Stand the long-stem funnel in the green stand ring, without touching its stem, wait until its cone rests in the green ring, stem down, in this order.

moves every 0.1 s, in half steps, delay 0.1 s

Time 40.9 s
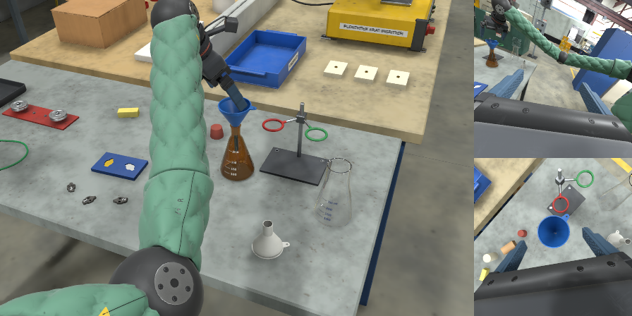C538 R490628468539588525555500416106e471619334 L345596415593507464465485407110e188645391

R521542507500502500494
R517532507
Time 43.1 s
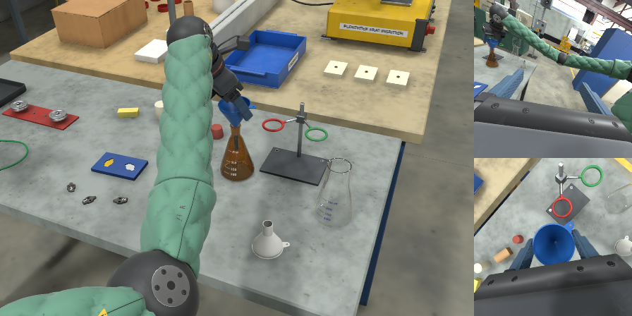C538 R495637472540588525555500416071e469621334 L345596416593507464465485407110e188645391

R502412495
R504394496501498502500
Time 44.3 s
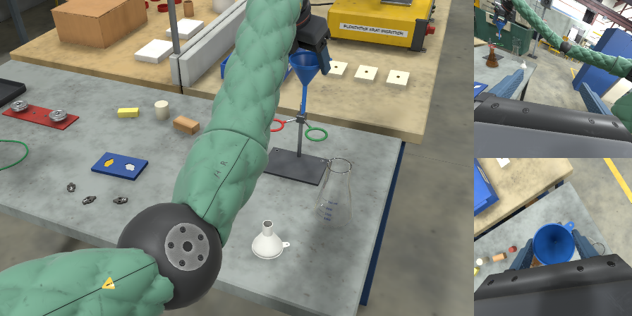C538 R532609467531589535575500434071e477599333 L345596415593507464465485407110e188645391

R526534494
R507526496
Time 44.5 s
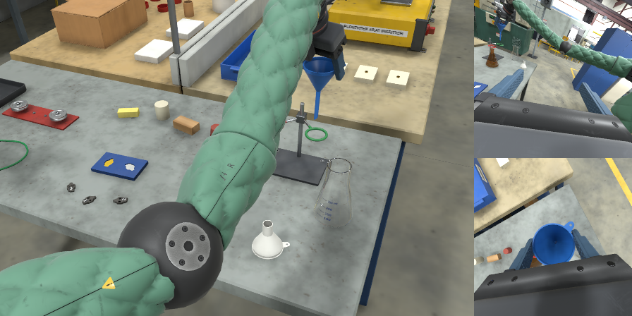C538 R540614466529588537579500438071e477598333 L345596415593507464465485407110e188645391

hold
hold
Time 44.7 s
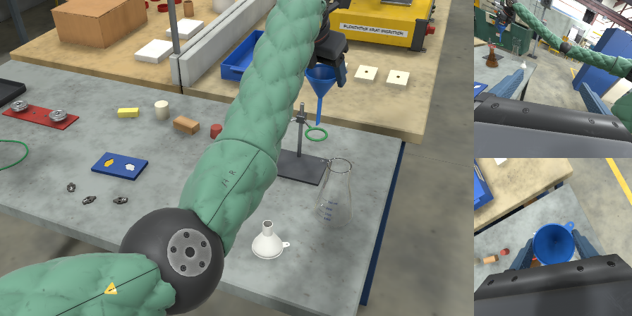C538 R541616466529588537579500438071e478600332 L345596415593507464465485407110e188645391

hold
R498516496500498500500
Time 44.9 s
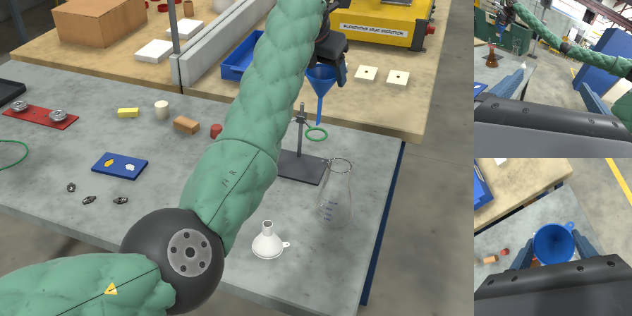C538 R541616466529588537579500438071e478600332 L345596415593507464465485407110e188645391

R498540496
R498564496
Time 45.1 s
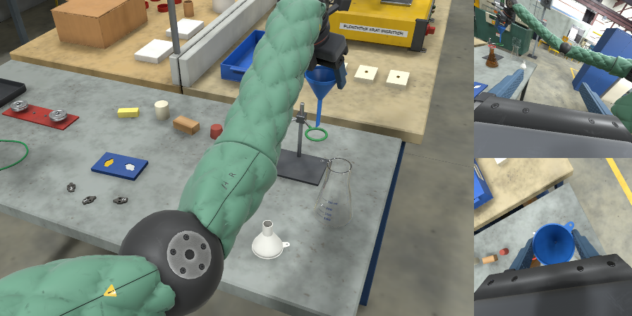C538 R541619466529588537579500439071e478601332 L345596415593507464465485407110e188645391

R498576496
R496580497
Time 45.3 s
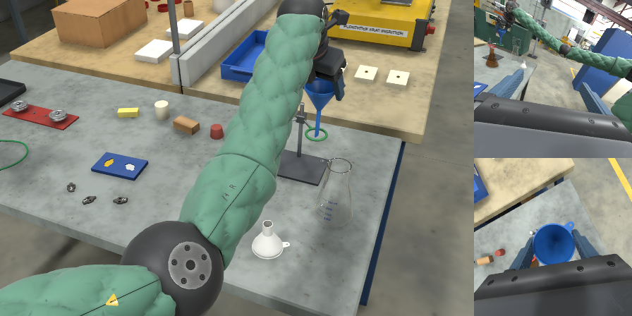C538 R541624466529588537579500439071e478604331 L345596415593507464465485407110e188645391

R496576497
R496562497
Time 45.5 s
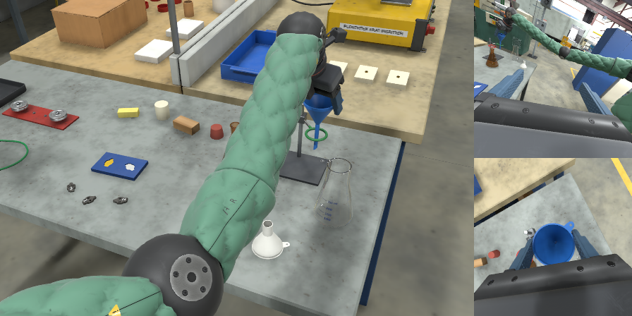C538 R540635466529588537579500439071e477609330 L345596415593507464465485407110e188645391

R498546496
R498530496
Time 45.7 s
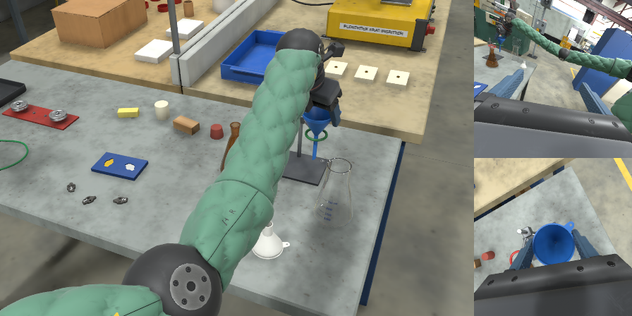C538 R540642466529588537579500439071e477612329 L345596415593507464465485407110e188645391

R498522496
R498510496
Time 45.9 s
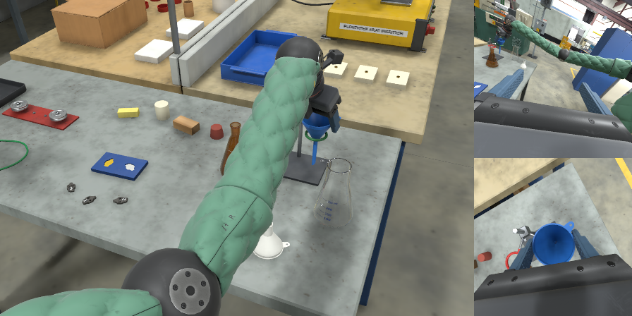C538 R540645466529588537579500439071e476614329 L345596415593507464465485407110e188645391

hold
R499496498
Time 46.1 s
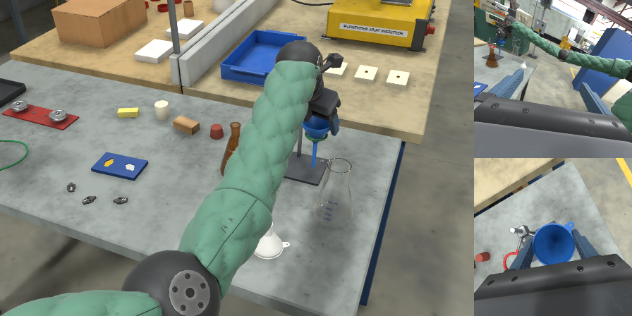C538 R540646466529588537579500439071e476615329 L345596415593507464465485407110e188645391

hold
R498496496499500498518
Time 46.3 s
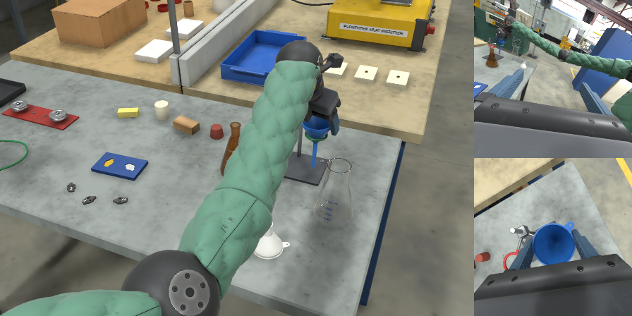C538 R540646466529588537579500439071e476615329 L345596415593507464465485407110e188645391

hold
R498496496500500500500
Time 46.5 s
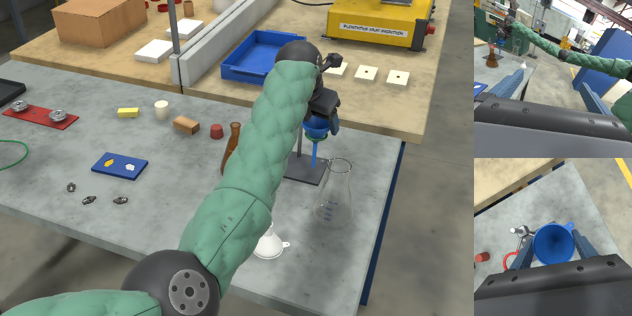C538 R540646466529588537579499439071e476615329 L345596415593507464465485407110e188645391

hold
R498494496
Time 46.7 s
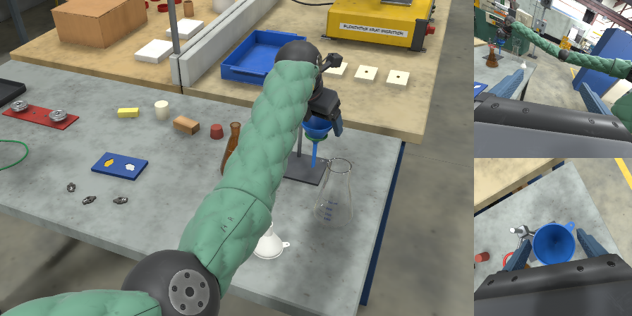C538 R540646466529588537579499439089e476615329 L345596415593507464465485407110e188645391

R493478490
R488458481
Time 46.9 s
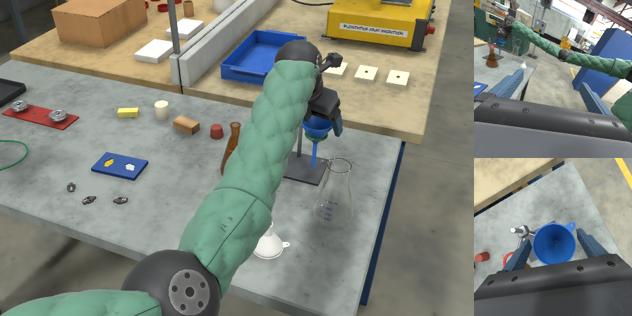C538 R540646466529588537579499439089e476615329 L345596415593507464465485407110e188645391

R482432473
R475416468500500500520
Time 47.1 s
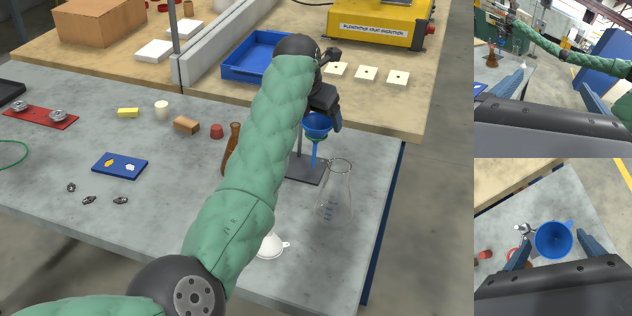C538 R539641464529588537579499439089e478615327 L345596415593507464465485407110e188645391

R474410466
R475414468
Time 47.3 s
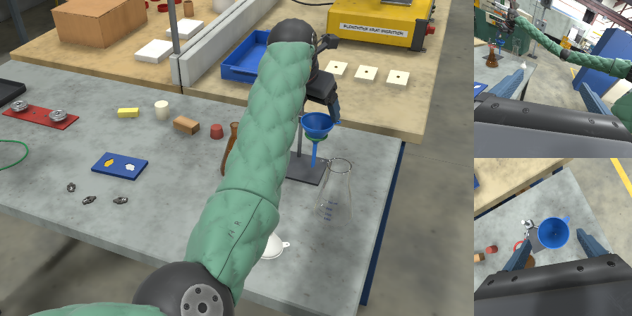C538 R536632461530588537579499439091e480614324 L345596415593507464465485407110e188645391

R480434474
R485452483
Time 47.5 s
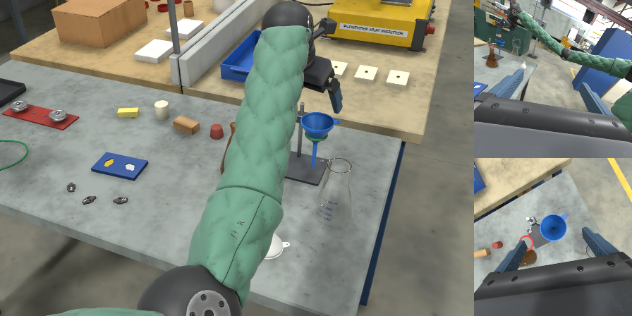C538 R534623458530588537579499439109e483612321 L345596415593507464465485407110e188645391

R491476491
hold
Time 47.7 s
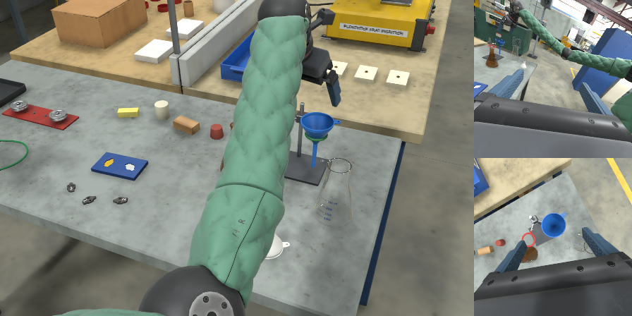C538 R532619456530588537579499439109e484611320 L345596415593507464465485407110e188645391

hold
hold
hold
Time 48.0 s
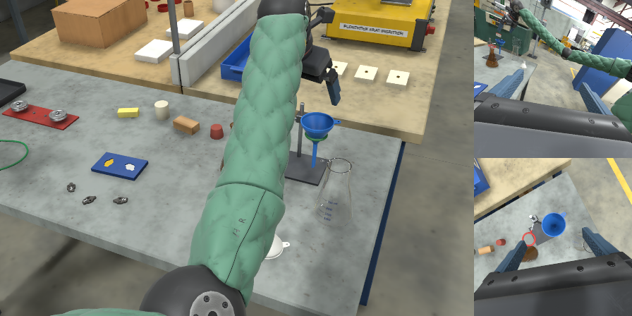C538 R532619456529588537579499439109e484610319 L345596415593507464465485407110e188645391

hold
R498496496
R497494495
hold
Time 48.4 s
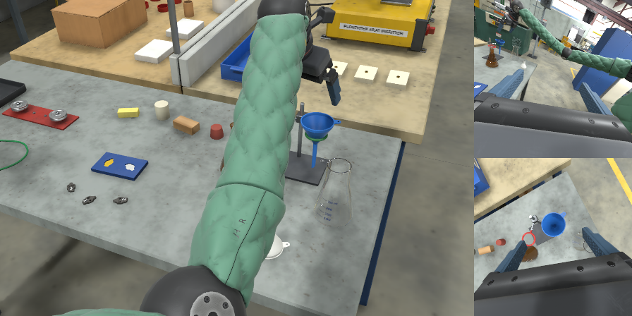C538 R532619456529588537579499439109e484610319 L345596415593507464465485407110e188645391

hold
hold
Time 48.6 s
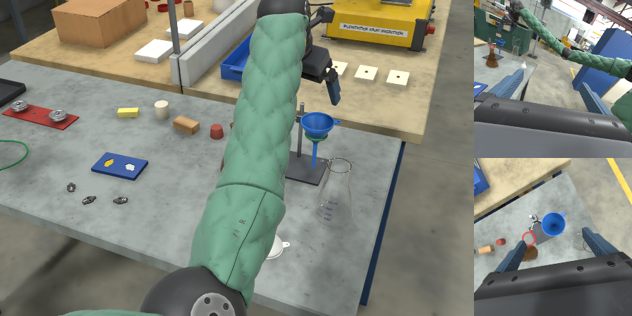C538 R532619456529588537579499439109e484610319 L345596415593507464465485407110e188645391

hold
hold
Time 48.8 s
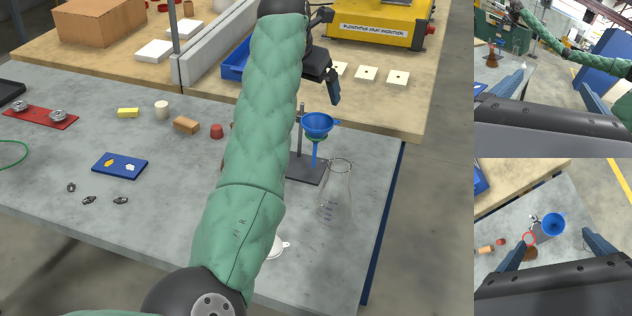C538 R532619456529588537579499439109e484610319 L345596415593507464465485407110e188645391

hold
hold
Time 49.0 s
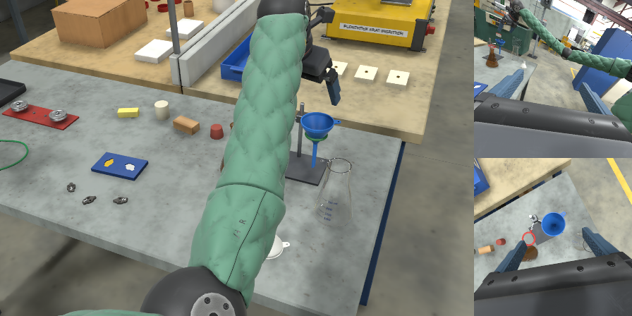C538 R532619456529588537579499439109e484610319 L345596415593507464465485407110e188645391

hold
hold
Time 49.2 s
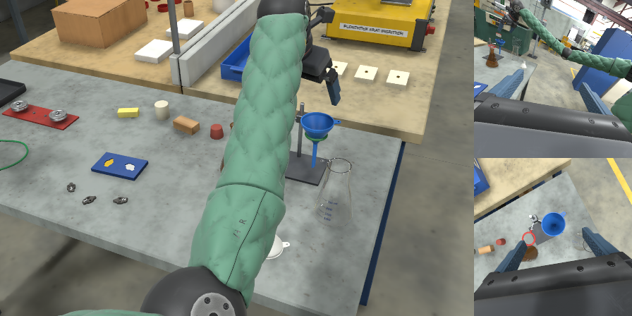C538 R532619456529588537579499439109e484610319 L345596415593507464465485407110e188645391

hold
hold
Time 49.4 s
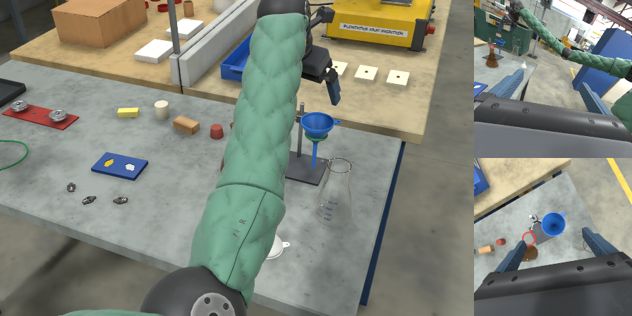C538 R532619456529588537579499439109e484610319 L345596415593507464465485407110e188645391

hold
hold
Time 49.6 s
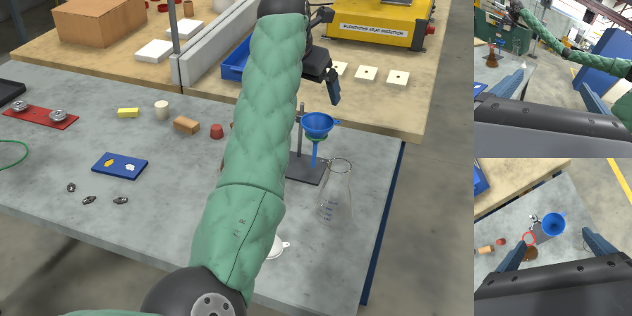C538 R532619456529588537579499439109e484610319 L345596415593507464465485407110e188645391

hold
hold
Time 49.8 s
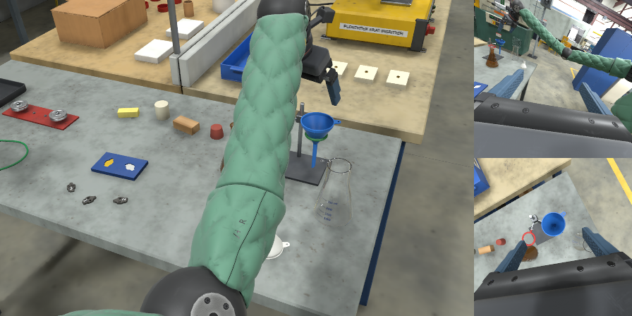C538 R532619456529588537579499439109e484610319 L345596415593507464465485407110e188645391

hold
hold
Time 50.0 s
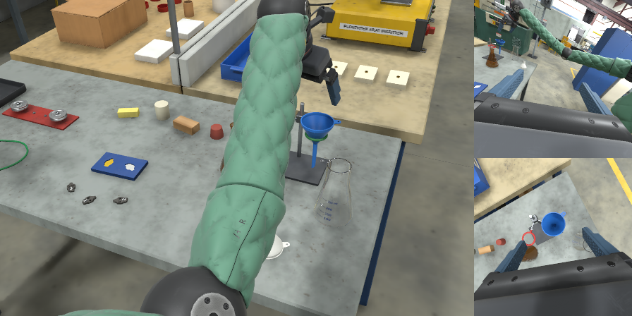C538 R532619456529588537579499439109e484610319 L345596415593507464465485407110e188645391

hold
hold
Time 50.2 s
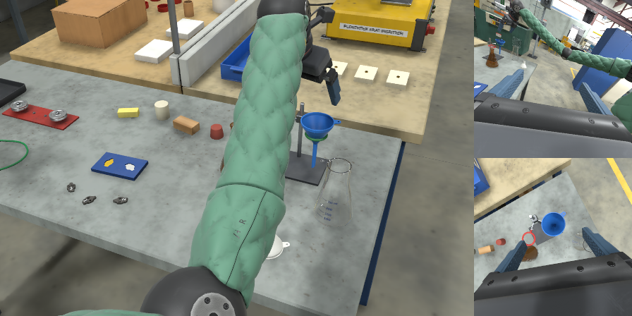C538 R532619456529588537579499439109e484610319 L345596415593507464465485407110e188645391

hold
hold
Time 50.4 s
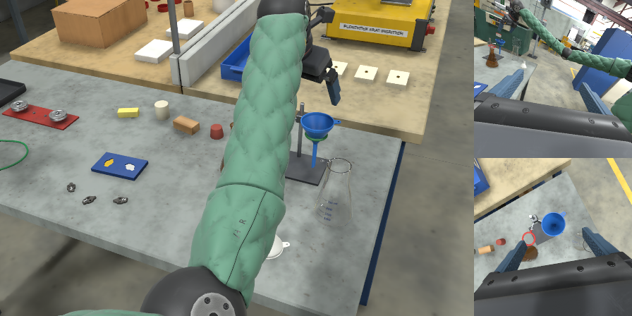C538 R532619456529588537579499439109e484610319 L345596415593507464465485407110e188645391

hold
hold
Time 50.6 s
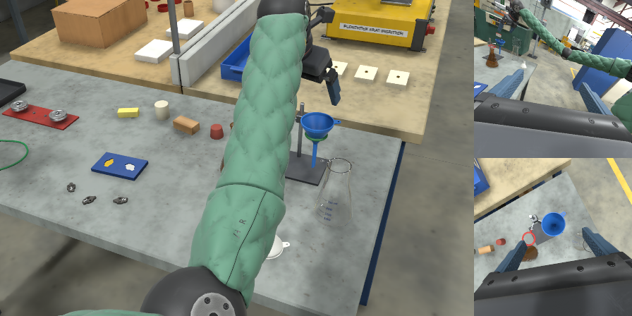C538 R532619456529588537579499439109e484610319 L345596415593507464465485407110e188645391

hold
hold
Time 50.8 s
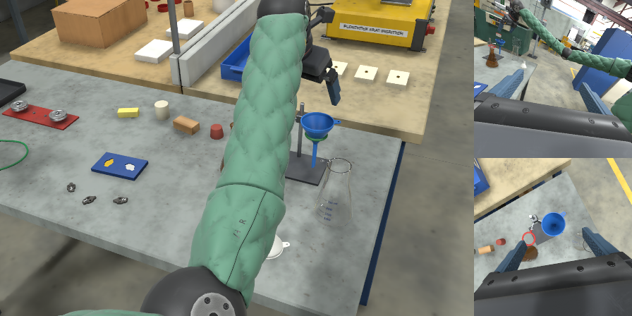C538 R532619456529588537579499439109e484610319 L345596415593507464465485407110e188645391

hold
hold
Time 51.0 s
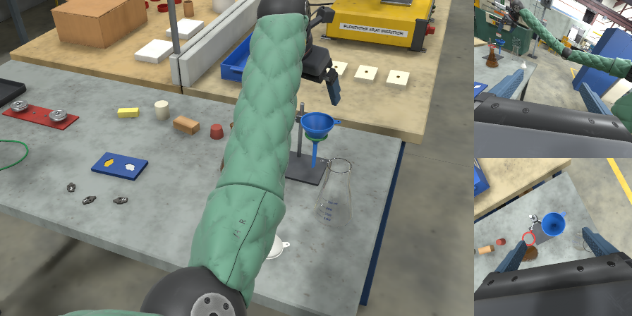C538 R532619456529588537579499439109e484610319 L345596415593507464465485407110e188645391

done
